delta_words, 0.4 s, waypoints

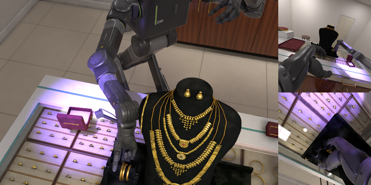R -73 1019 576, -21 54 -81, 14 84 53, 56, tips 15 12 125, 24 83 126, 6 83 125, -10 40 66, -21 39 60. L 332 772 1161, -80 54 -28, -18 24 95, 66, tips 15 -6 124, 24 -87 126, 7 -87 125, -10 -40 66, -21 -39 60. Camera 1111, 1 73 68, 100 -1 0

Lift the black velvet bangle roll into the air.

R down 2 near 4 tipaway 0 close 1t500502500i500498500m500498500r500500500l501499500 L away 1 tipaway 0 open 1t500500500i500501500m500500500r500500500l500500500
